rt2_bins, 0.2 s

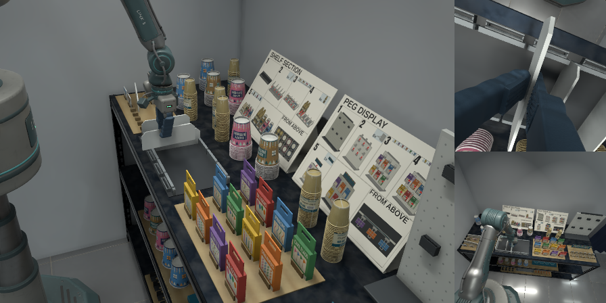R 544 -74 93, -1 1 -100, -7 100 1, 3. Base. Camera 254 -1256 746, 34 79 -51, 92 -38 2

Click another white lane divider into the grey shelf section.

0 127 118 119 128 127 119 255 128 128 128
